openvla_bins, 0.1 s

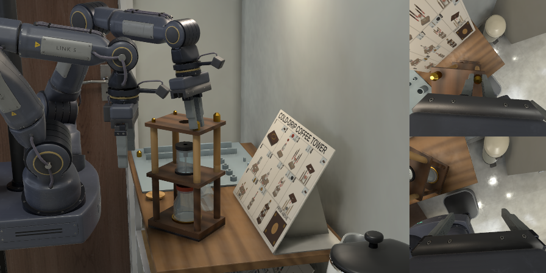R -175 38 1352, 1 96 29, -1 29 -96, 110. L -21 -33 1500, 15 97 19, -55 24 -80, 18. Base. Camera 712, -1 -96 -28

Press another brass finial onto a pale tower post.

128 128 128 128 128 128 255 128 128 128 128 128 128 71 128 128 128
